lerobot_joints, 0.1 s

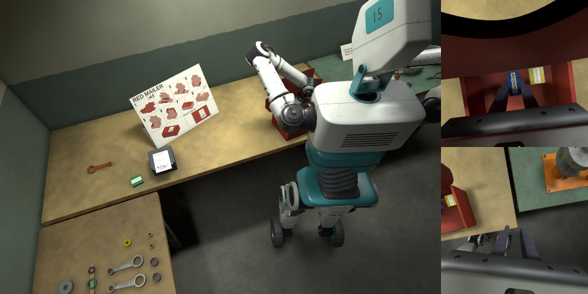R joints 124 53 -121 135 -85 73 -103, 354 -204 951, 14 0 -99, 0 -100 0, 30. L joints 110 22 -130 123 -103 60 -55, 379 123 837, 19 9 -98, 40 -92 0, 31. Torso joints 354. Base. Camera -605 452 1895, 60 6 -80, 0 -100 -7
{"right_j1.pos": 124.0, "right_j2.pos": 53.1, "right_j3.pos": -120.6, "right_j4.pos": 134.7, "right_j5.pos": -85.4, "right_j6.pos": 72.9, "right_j7.pos": -103.1, "right_grip.pos": 23, "left_j1.pos": 110.0, "left_j2.pos": 22.1, "left_j3.pos": -129.5, "left_j4.pos": 123.3, "left_j5.pos": -102.8, "left_j6.pos": 60.3, "left_j7.pos": -55.0, "left_grip.pos": 24, "t1.pos": 354.3, "forward.pos": 0.0, "left.pos": 0.0, "turn_left.pos": 0.0}

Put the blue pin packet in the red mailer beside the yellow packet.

{"right_j1.pos": 124.1, "right_j2.pos": 53.2, "right_j3.pos": -120.6, "right_j4.pos": 134.6, "right_j5.pos": -85.2, "right_j6.pos": 72.9, "right_j7.pos": -103.3, "right_grip.pos": 23, "left_j1.pos": 106.8, "left_j2.pos": 22.9, "left_j3.pos": -128.6, "left_j4.pos": 122.7, "left_j5.pos": -105.5, "left_j6.pos": 61.7, "left_j7.pos": -54.7, "left_grip.pos": 21, "t1.pos": 353.3, "forward.pos": 0.0, "left.pos": 0.0, "turn_left.pos": 0.0}
